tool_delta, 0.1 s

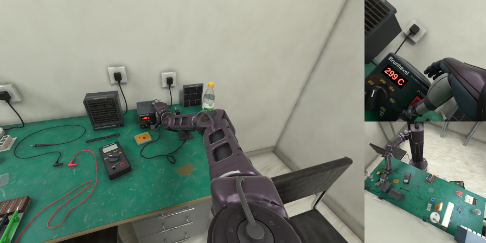R -130 456 717, -32 69 65, -30 -73 62, 74, tips 13 -6 104, 18 80 105, 4 81 106, -10 81 102, -24 81 89. Base. Head -54 36. Camera 544, 1 58 81, 100 -2 0

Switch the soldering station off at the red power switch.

R501495495499500500492t499509502i500500500r500500500l500500500 B500500500
